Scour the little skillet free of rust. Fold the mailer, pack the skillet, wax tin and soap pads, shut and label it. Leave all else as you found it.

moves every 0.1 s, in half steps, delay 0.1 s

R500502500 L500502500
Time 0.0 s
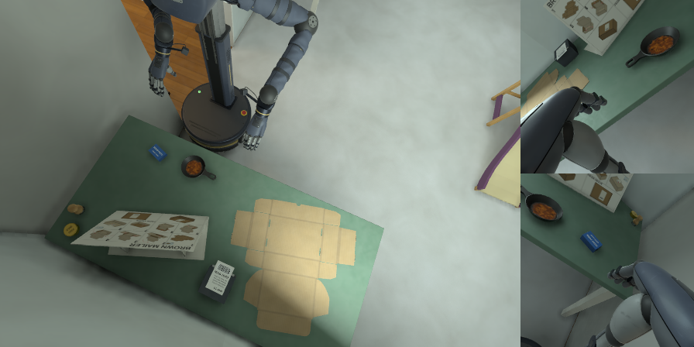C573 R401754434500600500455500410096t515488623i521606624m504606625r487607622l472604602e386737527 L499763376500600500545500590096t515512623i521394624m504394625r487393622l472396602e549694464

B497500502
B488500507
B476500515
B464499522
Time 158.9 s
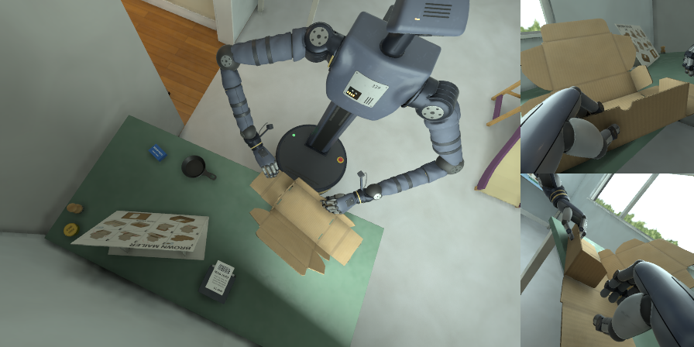C573 R524786342530585456548447430026t515527625i521568625m503568625r488568622l472570609e474701426 L585789307435575514564544562000t524453620i522443626m501449625r488451621l473452609e702736337

hold
hold
R462516523488498493500t500497500i500503500m501502500r500503500l500503500
R428526552476498482500t500489500i500511500m501511500r500511500l500511500
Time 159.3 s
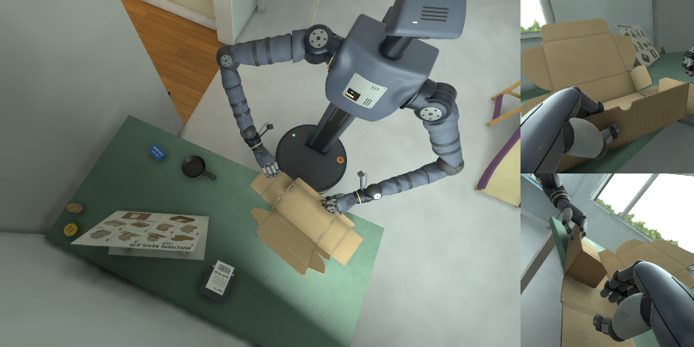C573 R525786342530585456548447430026t515527625i521568625m503568625r488568622l472570609e474702427 L585789307435575514564544562000t524453620i522443626m501449625r488451621l473452609e702737337

R426540569473496479500t500482500i500517500m500516500r500516500l500517500
R445550569473494479500m500514500
R472566567474490481500r500508500
R491580563477490483500m500503500
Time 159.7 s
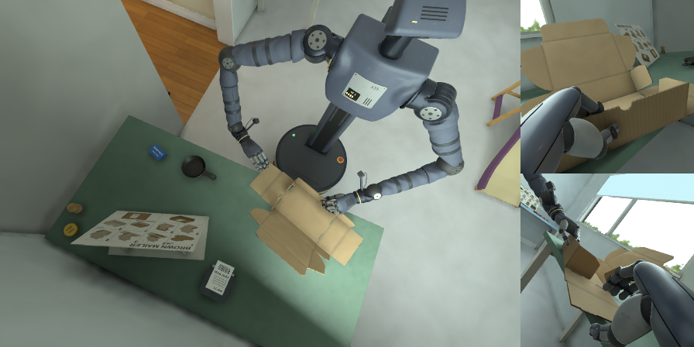C573 R511792355543570443541428444056t515511625i521583626m504582626r488582622l472586610e476708430 L585789307435575514564544562000t524453620i522443626m501449625r488451621l473452609e702737337

R501588540483492485500
R506590513487496490500e561600455
R521576485493500493500e561582455
R537556467495500497500
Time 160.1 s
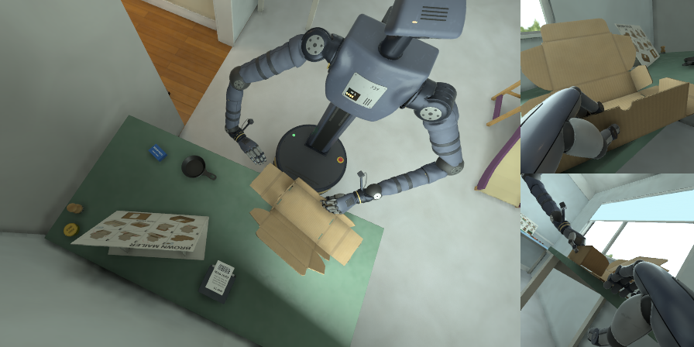C573 R511808364553556436536417457062t515508625i521585625m504585625r488585622l472588609e487730422 L585789307435575514564544562000t524453620i522443626m501449625r488451621l473452609e702737337

R544528456 L503532502
R541500457
R522462469503502502500
R504432479505500503500
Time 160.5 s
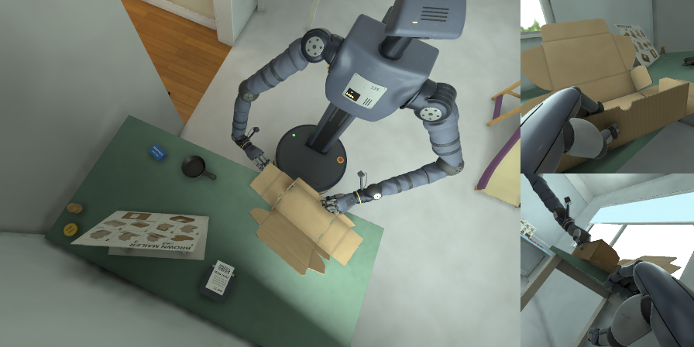C573 R520814357554554435535416459062t515508625i521585625m504585625r488585622l472588609e494737417 L585789307435575514564544562000t524453620i522443626m501449625r488451621l473452609e702737337

R493420474507500504500
R490422463508500505500e448414515
R494424454508500505500e459422510
R498428450507500504500e468434506
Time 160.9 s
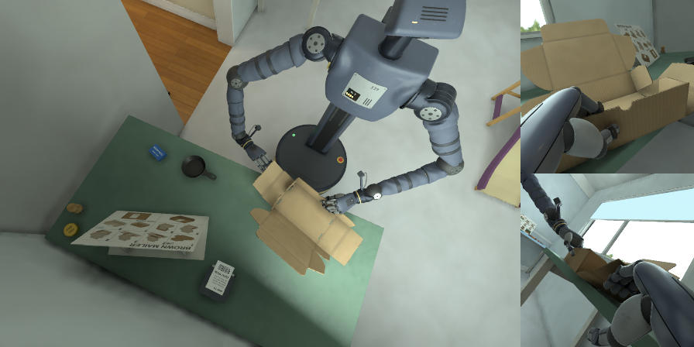C573 R520798351551559437537419455062t515508625i521585625m504585626r488585622l472588609e481720421 L585789307435575514564544562000t524453620i522443626m501449625r488451621l473452609e702737337

R507434448507500504500
R514436443507500504500m500501500
R525442440506498506500
R537450441506498506500m500502500
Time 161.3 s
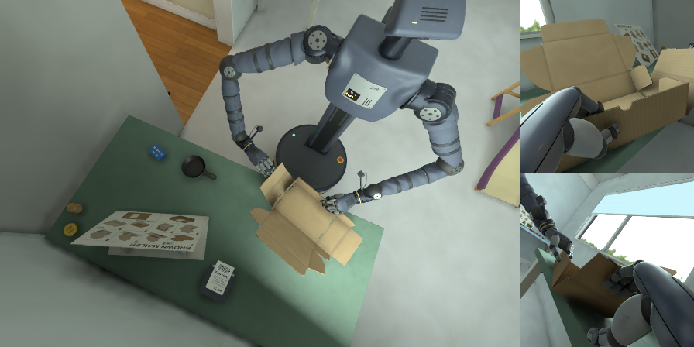C573 R521782340549564440540423451061t515508625i521585625m504584625r488585622l472588609e476708421 L585789307435575514564544562000t524453620i522443626m501449625r488451621l473452609e703737337

R547464444507500504500
R552474447507500504500
R552486450507500504500e503494469
R550494451507500507500i500502500e505498465
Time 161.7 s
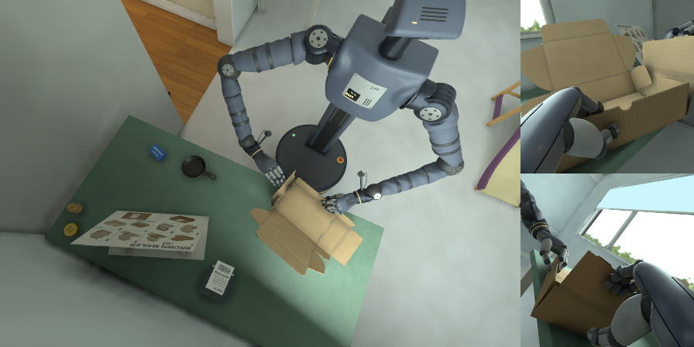C573 R531773329547569444544427447062t515508625i521584625m504586625r488586622l472588609e475704417 L585789307435575514564545562000t524453620i522443626m501449625r488451621l473452609e702737337

R546504456513500510500m500499500e506500468
R540514462518502513500i500503500e506496464
R533524469522500518500i500505500e507494462
R525532475527500521500e506490464
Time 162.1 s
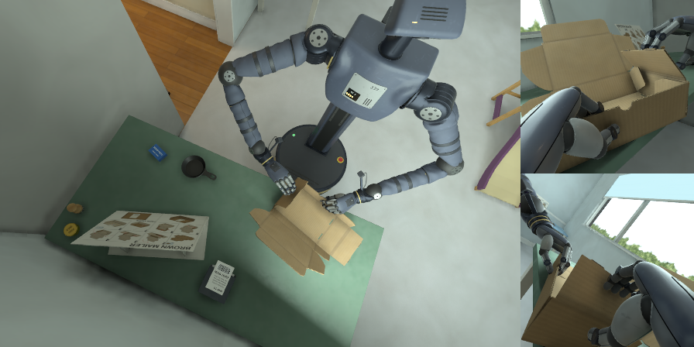C573 R541773320541576450549436441061t515508625i521582625m504585625r488586622l472588609e477704409 L585789307435575513564544562000t524453620i522443626m501449625r488451621l473452609e702737337

R515536483527500521500i501504500
R506538490523500519500i501503500
R503540495521500515500i500499500
R500540496518502513500
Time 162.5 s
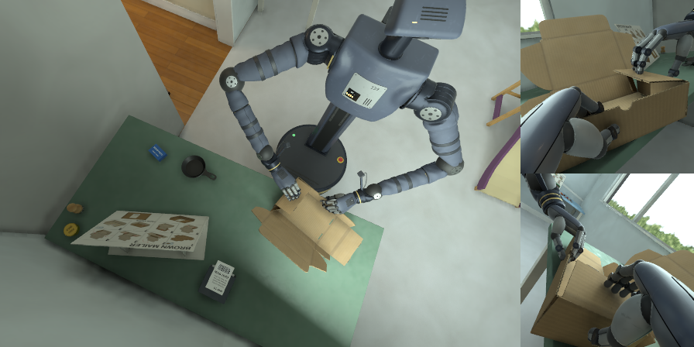C573 R545779317529589465557454432064t515508625i521587625m504586624r488586622l472588609e478702402 L585789307435575513564545562000t524453620i522443626m501448625r488451621l473452609e702737337

R501524494
R499510497503500499500i500499500
R499504497498500496500
R500502496496500495500
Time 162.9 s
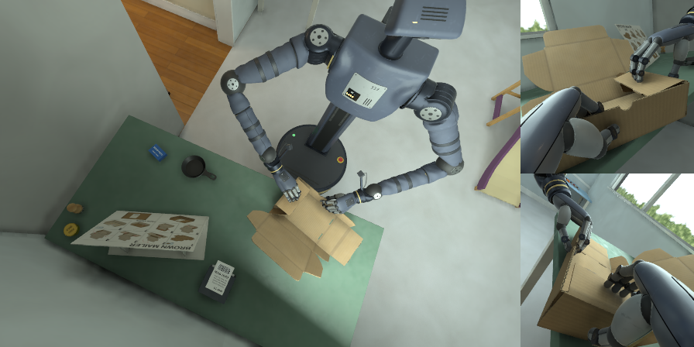C573 R545782317525592470559461429063t515508625i521586625m504587625r488586622l472588609e479703400 L585789307435575513564545562000t524453620i522443626m501448625r488451621l473451609e702737337

R499510497502500501500m500499501
R498522496512500507500
R497528498517500511500
R494528499516500512500
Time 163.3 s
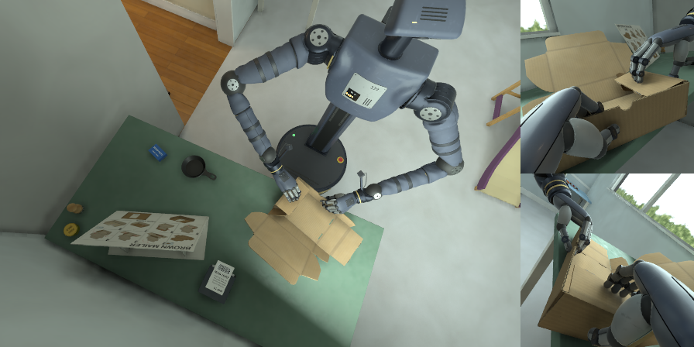C573 R545783317524593471559462429063t515508625i521586625m504586626r488586622l472588609e480703399 L585789307435575513564545562000t524452620i522443626m501448625r488451621l473451609e702737337

R494522501
Rm501497500
R497508498502500501500
hold
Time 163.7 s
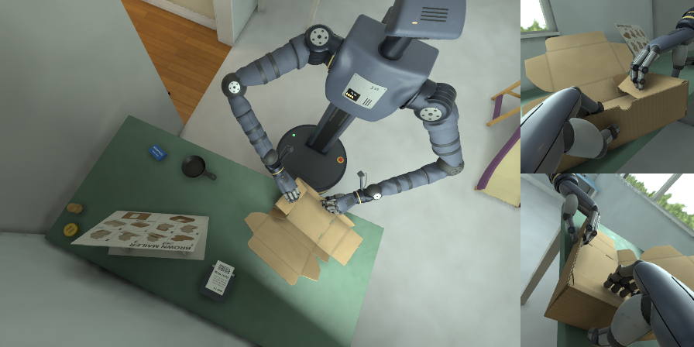C573 R544786318519595477561470427063t515508625i521586625m504587626r488586622l472588609e480702396 L585789307435575514565544562000t525452620i522443626m501448625r488451621l473451609e702737337

Rt500503500i500496500m500499500r500496500l500496500 L502528501t497482491i498518493m503509496r501503499
Rt500504500i500495500r500495500 L500514500503498499500t499494497i499506498m501503499r500501500
Ri500495500m499500500l500496500 L498500499500500500500t500501500i500499500m500499500r500499500l500499500
Rt500499500i500499500m500499500r500500499l500498500 L498498499t500502500i501498500m499498499r500498500l499498500
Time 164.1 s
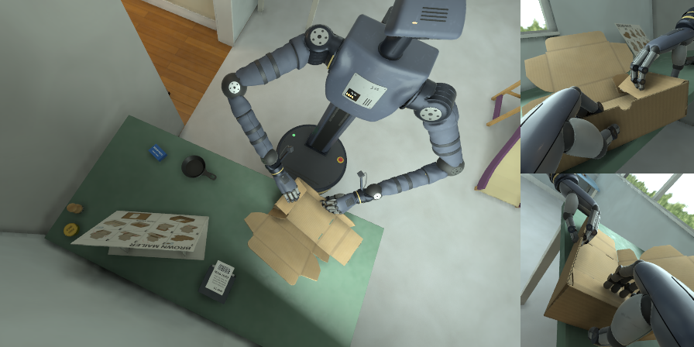C573 R544786317519595477561470427060t515510625i521584625m504586626r488584622l472584610e480702396 L585789307436575514565544562000t525453620i521442626m502448626r488451622l473451609e703737336

Rt500505500i500497500m500498500r500499500l500498500 Lt500503500i501497500m499497499r500496500l500496500
Rr500499500 L500500500t500503500i500496500m499496500r500495500l500495500
Rt500506499i500496500m500497499r500499500l500498500 Lt495517503i500490499m499486501r500483500l500484501
Rt500505499i500495500m500496499r500499500l500497500 Lt493526504i499484499m500483500r499479501l499479501
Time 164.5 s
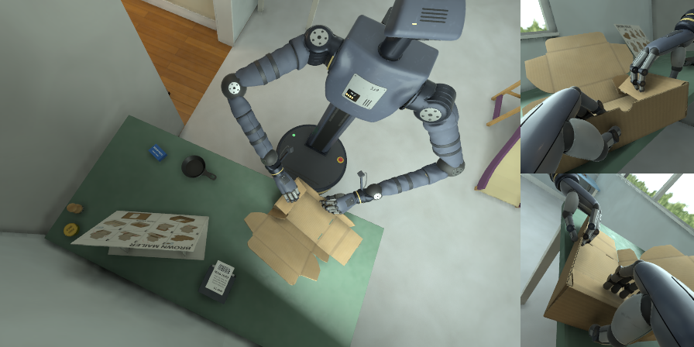C573 R544786317519596477561470427055t515514625i521582625m504586626r488583622l472582610e480701396 L585788307435575514565544562000t525457620i522439626m501445625r488447621l472448609e703737336

Rt500504500i500494500m500495500l500497500 L501500498t493529503i500481499m501481500r500479501l500474501
Rt500496500i500499500r500498500l500503500 L504476500t495518501r500482500
Rm500496500 L507452500t497509500i500493500m503489500l501488499
Rt500494500m500496500r500499500 L510442499t498503500
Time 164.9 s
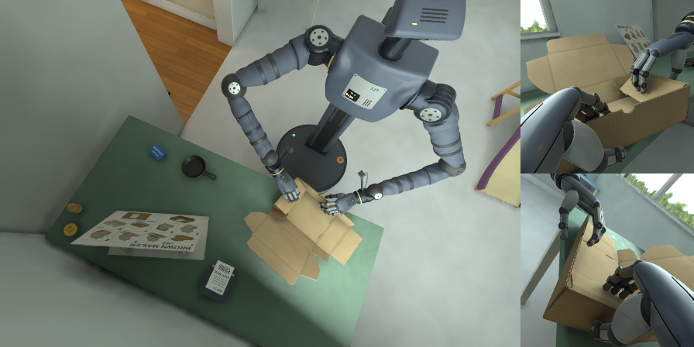C573 R544786317519596477561470427049t515518624i521580625m504583625r488582622l472579610e480701396 L585786307435575514565544562048t517485624i521420625m501424626r487423622l472421610e704735335

Rt500498500m500495500 L512442496503498499500
L517452473510496499500
L526468448519494500500l500499500
Rm500495499 L531480427527490503500
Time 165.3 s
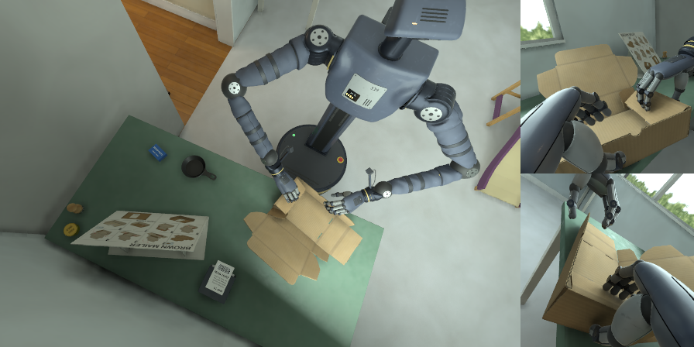C573 R544786317519596477561470427053t515513624i521580625m504582626r488581622l472583610e480701396 L588773305436575515564542565056t516488624i521418626m504417626r487417622l472416609e709725330

L535486418531488503500
L535488418532488501500
L534488422531488500500
L534488422529488499500
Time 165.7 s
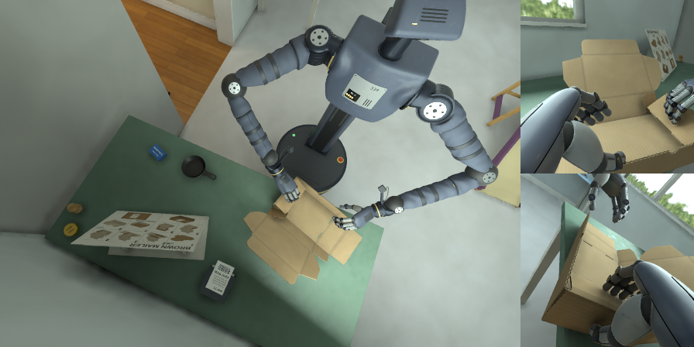C573 R544786317519596477561470427052t515513624i521580625m504580625r488581622l472583610e480701396 L595769288433569526558527577056t515488624i521418626m504417626r487417622l472415609e709711320

L534488422529490499500
L535488418531488500500
L536488416531488500500
L529494416531488500500
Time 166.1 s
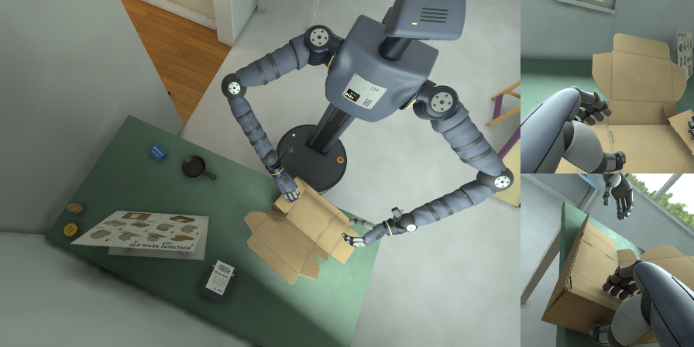C573 R544786317519596477561470427052t515513624i521580625m504580625r488581622l472583610e480701396 L603765272430562535550509586056t515488624i521418626m504417626r487417622l472415609e705697311

L511500418532488501500
Rm500497500 L487510419531488500500e442500461
L460522421529490499500
L443532425529490499500
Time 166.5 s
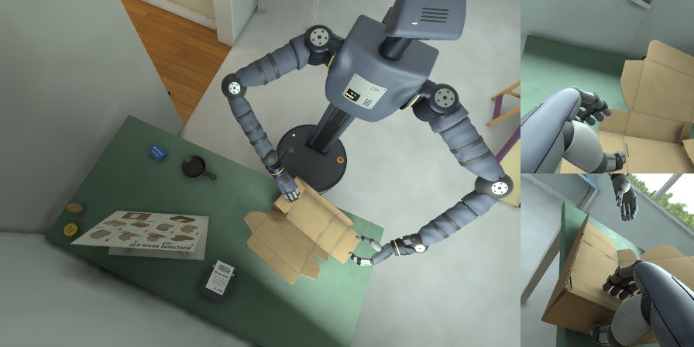C573 R544786317519596477561471427052t515513624i521580625m504580625r488581622l472583610e480701396 L606764254426552542542488590056t515488624i521418626m504417626r487417622l472415609e696694303

L436534425526488500500
Rm500498500 L442532431523488500500
L452526444519490500500
L461522452515492498500
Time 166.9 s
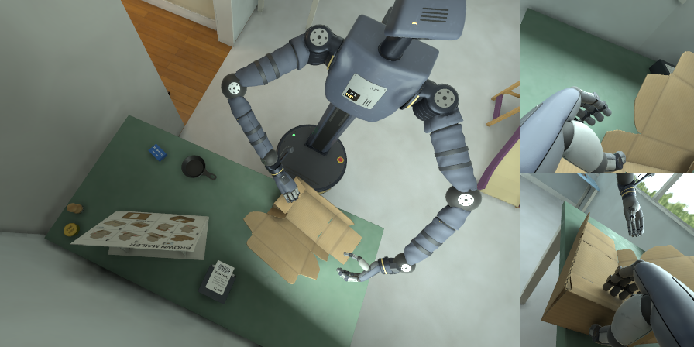C573 R544786317519596477561470427052t515513624i521580625m504580625r488581622l472583610e480701396 L593770238422542546536470588056t515488624i521418626m504417626r487417622l472415609e672701294

L461524461513494499500
L448536489510494499500
L443544512506496501500
L465530511
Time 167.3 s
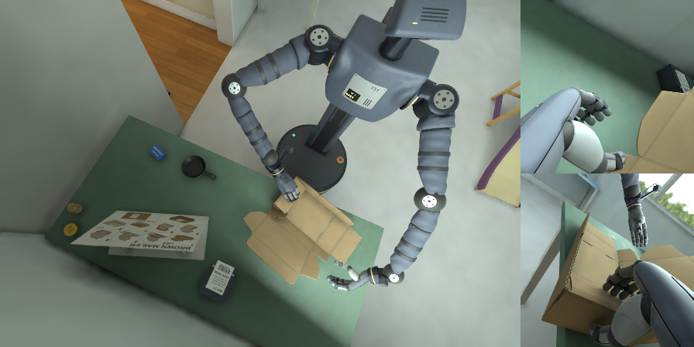C573 R544786317519596477561471427052t515513624i521580625m504580625r488581622l472583610e480701396 L583775231421538547532460586056t515488624i521418626m504417626r487417622l472415609e652711295

Rm500499500 L492512502500498500500
hold
L502504497
L498504499
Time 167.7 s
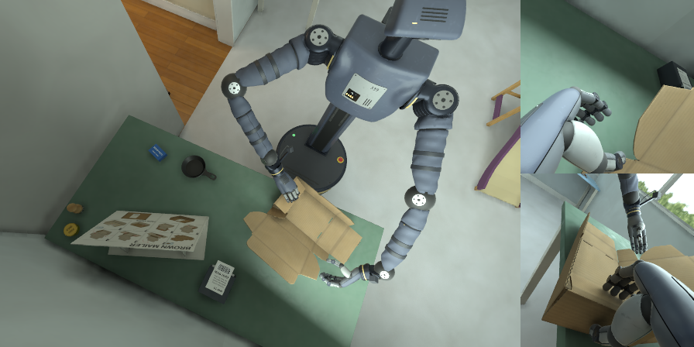C573 R544786317519596477561471427052t515513624i521580625m504580625r488581622l472583610e480701396 L579779233420537547532459586056t515488624i521418626m504417626r487417622l472415609e648714297

L493504503t500495500i500505500m500505500r500505500l500505500
L484504514
L471506527500502500500t499495500i500505500m500505500r500505500
L467508531t499496500i500505500m500506500r500505500l500504500
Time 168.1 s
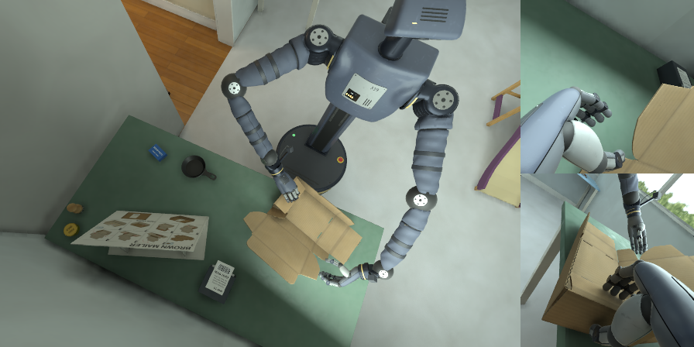C573 R544786317519596477561470427052t515513624i521580625m504580625r488581622l472583610e480701396 L577779234420537547531460586049t516485624i521421626m504421626r487421622l472419609e649713296

L465508533t500496500i500506500m500506500r500505500l500504500
L465506530i500506500m500506500r500505500l500504500
Rm499498501 L467506527t500496500i500506500m500506500r500505500l500505500
L469506528t500496500i500506500m500506500r500505500l500505500
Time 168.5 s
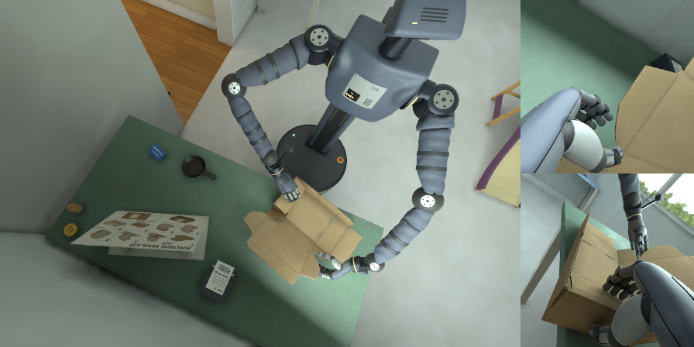C573 R544786317519596477561470427052t515513624i521580625m504580625r488581622l472583610e480701396 L570780241420537547532460586038t515481624i521428626m504428626r487427622l472424609e652710295

L469506528t500496500i500506500m500506500r500505500l500505500
Rm500498500 L468504525t500496500i500506500m500506500r500505500l500505500
L471504524t500496500i500506500m500506500r500505500l500505500
Rm500498499 L483502515t500496500i500506500m500506500r500505500l501505500
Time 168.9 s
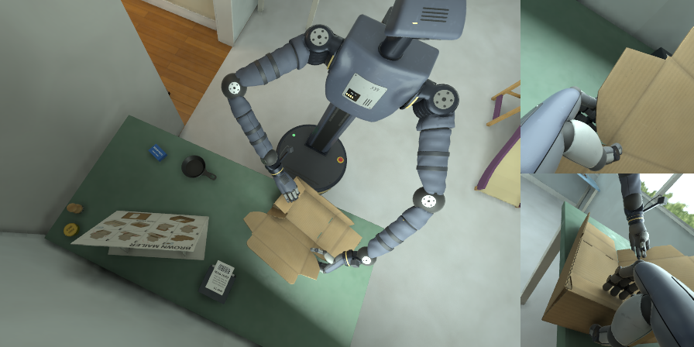C573 R544786317519596477561470427052t515513624i521580625m504580626r488581622l472583610e480701396 L563781247420537547532460586026t515476624i521435626m504435626r487433622l472430609e652710295

L497500505t500496500i500506500m500506500r500506500l501506500
L502498501t500496500i500506500m500506500r500506500l500506500
L503500502t500495500i500507499m500506499r500506500l500505500
L503500502t500495500i500507499m500506499r500506500l500505500
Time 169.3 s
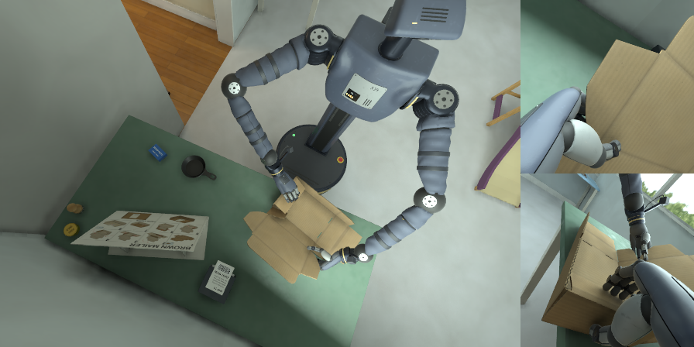C573 R544786317519596477561470427052t515513624i521580625m504580625r488581622l472583610e480701396 L561780249420537547532460586014t515472624i521442626m504442626r487440622l473437609e652709294

L502498504t500495500i500506500m500505500r500506500l500506500
L502496504t500495500i500499500r500506500l500506500
L504498505t500495500i500498500m500502500l500506500
L504498505t500495500
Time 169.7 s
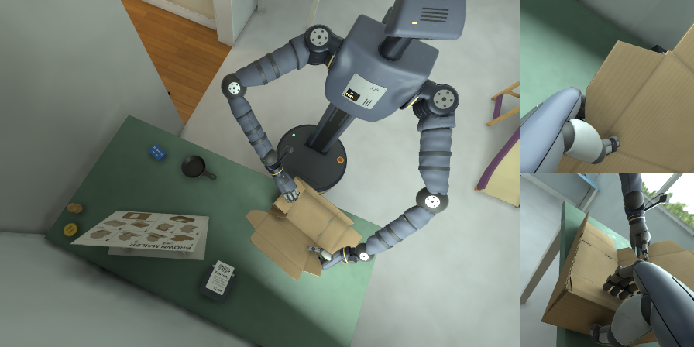C573 R544786317519596477561470427052t515513624i521580625m504580625r488581622l472583610e480701396 L562779250420537547532460586003t515466624i521447626m504449626r487447622l472444609e654708294

R500502500 L506498506
R499494502496500495500m501499500 L510496511495500504500t501486495i499509497m500505498r500504500l500504500
R497486501491498492500 L514492518491500506500t503473487i498517493m501510495
R497484501489498491500 L518490523490500508500t505464480i498522490m501513493
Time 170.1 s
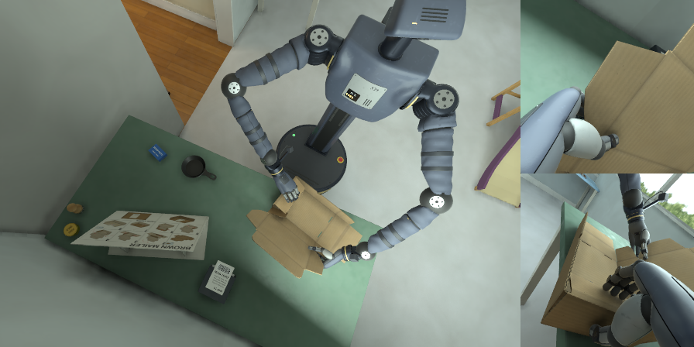C573 R544785317520595476561469427053t515512624i521580625m504580625r488581622l472583610e480701396 L563778251420537547533461586000t515462625i521446626m504449626r487449622l472448610e658707294

R499482502487498490500t500503500 L517490522489502510500t505466481i499521490r502508496l502503499
R499486502489500491500i500499500r500496500l500497500 L517496522488502511500i500522489m500514492
R498488499493500493500t500509500i500497500m499498500r500494500l500494500 L515496521487500513500t503467482l501502499
R500490500494500494500t500511500i500496500 L513500520484500514500r501505497l499501500
